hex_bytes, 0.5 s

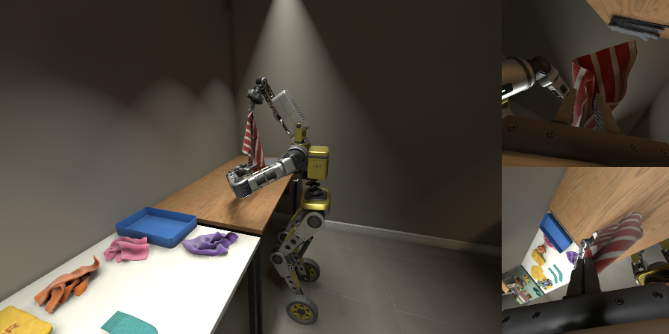R -7 49 1430, -39 87 -31, 66 50 56, 2. L 4 405 1359, 64 -12 76, -77 0 64, 29. Base. Camera 1430, -1 29 96, 100 3 0

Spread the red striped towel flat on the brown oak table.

800800800800800800FC3800800800800800800FEE800800800
